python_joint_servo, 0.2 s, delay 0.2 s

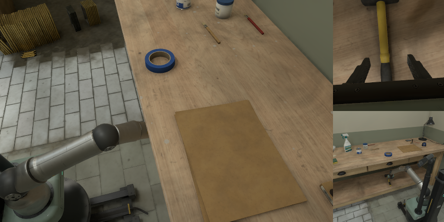R joints -3 67 17 67 -48 32 55, 765 129 335, 40 -7 -91, -18 -98 0, 76. Torso joints 86. Base. Camera 511 -482 1494, 14 60 -78, 97 -25 -2
arm.servo_j([-0.061, 1.178, 0.304, 1.163, -0.830, 0.551, 0.967])
arm.gripper.move(0.076)
torso.move(0.086)
base.move(0.000, 0.000, 0.000)

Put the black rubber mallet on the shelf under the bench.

arm.servo_j([-0.042, 1.082, 0.317, 1.334, -0.837, 0.533, 1.015])
torso.move(0.085)
